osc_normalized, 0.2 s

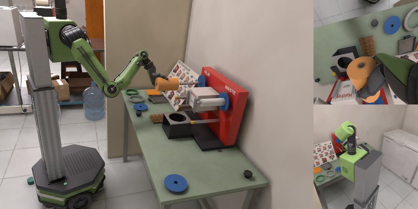R 517 -438 266, 47 -85 -22, 10 30 -95, 74, tips 15 5 125, 21 95 126, 4 93 126, -12 90 122. Base. Camera -283 -1484 775, 52 73 -44, 83 -55 8

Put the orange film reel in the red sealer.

[0.027, -0.012, -0.005, -0.002, -0.015, -0.001, -0.24, 0.000, 0.000, 0.000, 0.000, 0.000, 0.000, 0.000, 0.000, 0.000, 0.000, 0.000, 0.000, 0.000, 0.000, 0.000]
